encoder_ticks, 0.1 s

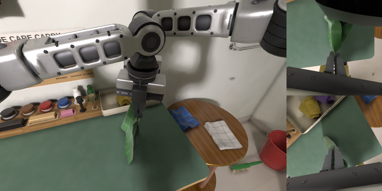R joints 110 19 -110 74 114 -78 -114, 526 -76 988, 3 9 -100, -27 -96 -9, 4. L joints 95 2 -83 86 91 -101 67, 408 -51 988, 5 8 -100, -27 -96 -9, 4. Torso joints 377. Base. Head -10 37. Camera 125 -15 1264, 79 -14 -60, -17 -98 0
3301,2267,795,2894,3341,1160,747,4,3128,2074,1099,3022,3081,896,2813,4,377,0,0,2048,1934,2470

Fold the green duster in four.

3329,2301,792,2927,3349,1155,812,6,3165,2070,1089,3020,3107,900,2755,5,377,0,0,2048,1934,2470
